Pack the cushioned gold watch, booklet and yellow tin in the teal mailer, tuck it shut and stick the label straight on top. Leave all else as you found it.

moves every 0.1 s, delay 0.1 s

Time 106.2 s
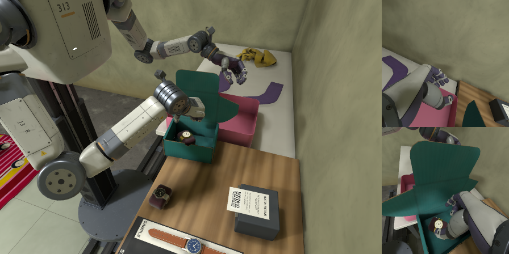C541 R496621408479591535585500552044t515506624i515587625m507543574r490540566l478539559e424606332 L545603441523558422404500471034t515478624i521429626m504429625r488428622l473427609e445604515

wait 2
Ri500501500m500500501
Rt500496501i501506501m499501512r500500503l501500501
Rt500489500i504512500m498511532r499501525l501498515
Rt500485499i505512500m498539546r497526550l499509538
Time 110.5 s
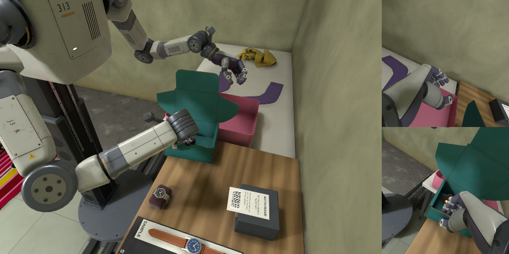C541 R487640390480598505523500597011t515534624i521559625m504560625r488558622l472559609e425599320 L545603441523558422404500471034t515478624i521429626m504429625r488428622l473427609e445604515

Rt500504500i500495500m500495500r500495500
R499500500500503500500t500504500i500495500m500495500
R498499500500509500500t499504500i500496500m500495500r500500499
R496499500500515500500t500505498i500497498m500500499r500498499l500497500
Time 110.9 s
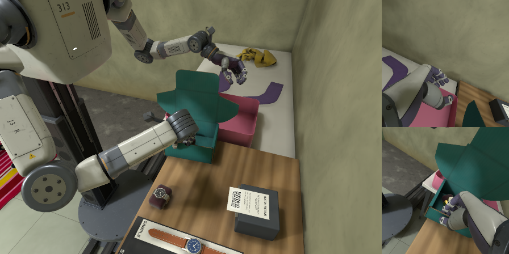C541 R487640390480598505525500597001t515537625i521553626m504554625r487553622l472553610e425599320 L545603441523558422404500471034t515478624i521429626m504429625r488428622l473427609e445604515

R496499500501519500500t501514495i499494497m500499498r500497499l501498499
R497499501501520500500t503522490i499492495m500497497r501497499l501497499
R498499502500520500500t503522491i499490496m500496498r501496499l501497499
R499499502500519500500i499488495m501495498l500499500
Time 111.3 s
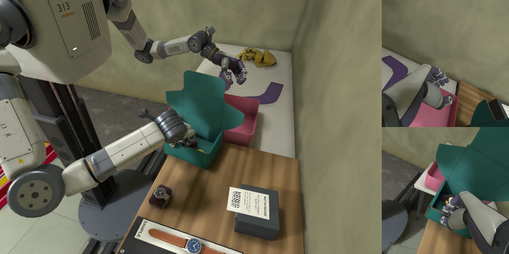C541 R485640391481598510547500588000t515539624i521552625m504553624r487552622l472552609e418601319 L545603441523558422404500471034t515478624i521429626m504429625r488428622l473427609e445604515

R499499503500519500500
R499500503500519500500l500499500
R500500502500519500500m500496498
R502500502500520500500
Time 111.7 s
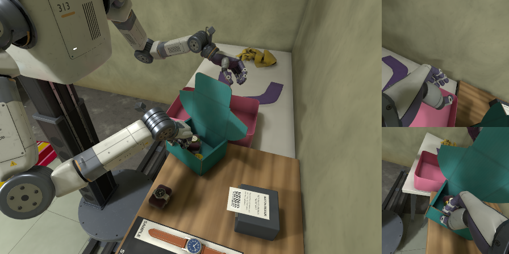C541 R485639392484598514567500575000t516540624i520552625m505552624r488552622l472551609e411604320 L545603441523558422404500471034t515478624i521429626m504429625r488428622l473427609e445604515

R503499503500520500500
R503499505500520500500
R504499507500519500500
R504500509499519500500
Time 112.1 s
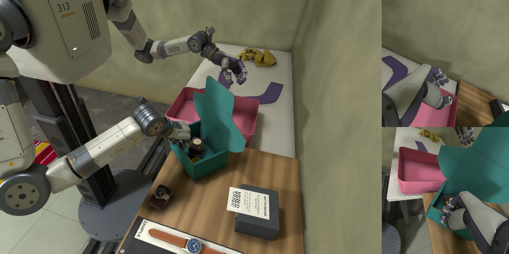C541 R486639393490598519587500550000t516540624i520552625m504552624r488551622l472551609e405608324 L545603441523558422404500471034t515478624i521429626m504429625r488428622l473427609e445604515

R505500511499519500500
R505500512500519500500
R506500512500519500500
R507500511500520500500
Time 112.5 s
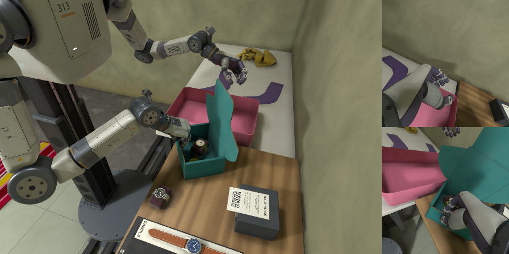C541 R488639397495598521597500525000t516540624i520552625m504552624r488551622l472551609e402613335 L545603441523558422404500471034t515478624i521429626m504429625r488428622l473427609e445604515

R508499511500520500500
R508500511500520500500e503505526
R509500511499519500500e510502518
R509500509499517500500e512500513
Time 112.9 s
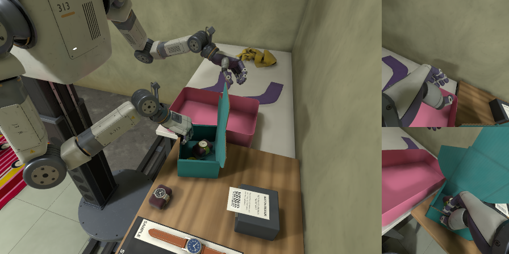C541 R492639402500598522600500497000t516540624i520552625m504552624r488551622l472551609e401617347 L545603441523558422404500471034t515478624i521429626m504429625r488428622l473427609e445604515

R507500507500513500500e510500511
R505499504500509500500e507500506
hold
hold
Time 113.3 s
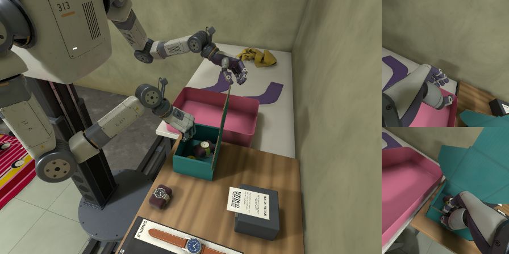C541 R495639405505598520597500477000t516540624i520552625m504552624r488551622l472551609e405617352 L545603441523558422404500471034t515478624i521429626m504429625r488428622l473427609e445604515

hold
Lt500501500i500498500
Lt500508502i499490502m500509494r500505498l500501500
Lt500520502i497478501m501520479r501519486l502514496
Lt500529499i495475499m502526461r502530467l506531480
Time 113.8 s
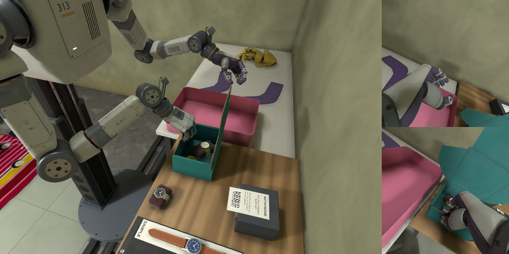C541 R495639405505598520597500477000t516540624i520552625m504552624r488551622l472551609e406617352 L545603441523558422404500471035t515478624i521427626m504429625r488428622l473427609e445604515

Lt500526497i495477496m501518462r502525454l506531462
Lm501507476r501511462l504517458
Lm501500487r501501479l501505474
Lm500499493
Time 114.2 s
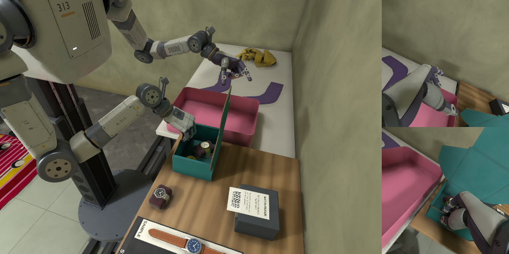C541 R495639405505598520597500477000t516540624i520552625m504552624r488551622l472551609e406617352 L545603441523558422404500471069t515511623i515396624m506457581r490461574l479461572e445604515

Rt501520491l501499499 Lm500500496r500500498l500500498
Lr500500498l500500498
Rt501514495i500491497m500497499r500498499l501499500
R500499501t500504499i500497499m500499500r500499500l500500501 Lr500500499l500500498
R500498501t500499500i500501500m500501500r500501500l500502500
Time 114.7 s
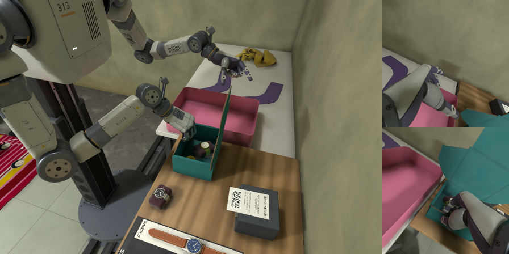C541 R495639405505598520597500477000t515540624i520553625m504553624r488551622l472550609e406617352 L545603441523558422404500471071t515512623i515395623m506457574r490460566l479462561e445604515

R500497500t500497500i500504500m500504500r500504500l500504500 Ll500499499
Rt500495500i500507500m500506500r500506500l499507500
Rt500485499i500514499m500515500r501514500l499516500
R500500500t500488500i500513500m500513501r500511500
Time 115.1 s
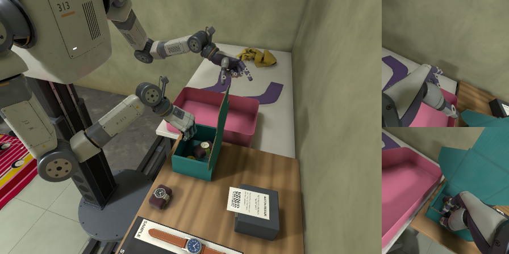C541 R495638405505598520597500477005t515536624i520556625m504556624r488555622l472554609e406617352 L545603441523558422404500471071t515512623i515395623m506457574r490460566l478461560e445604515

Rt500492500i501509500r500508499
R500497500r500506500l501507500
R500489500
R500480500r500503500
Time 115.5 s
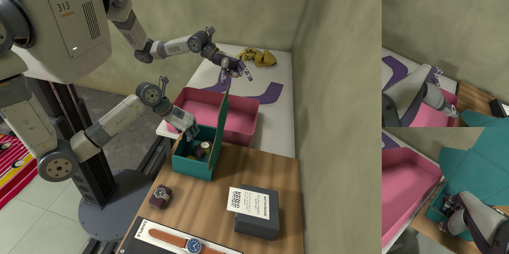C541 R495638405505598520597500477029t515524624i520569625m504569625r488566621l472568609e406617352 L545603441523558422404500471071t515512623i515395623m506457574r490460566l478461560e445604515

R500469500
R500464500
R501467500
R500477500
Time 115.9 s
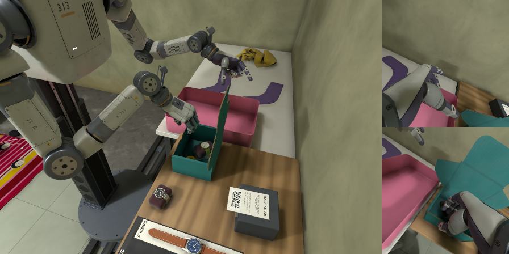C541 R495627405505598520597500476030t515524624i521569625m504569625r488570621l472572609e410616354 L545603441523558422404500471071t515512623i515395623m506457574r490460566l478461560e445604515

R500488500
hold
hold
hold
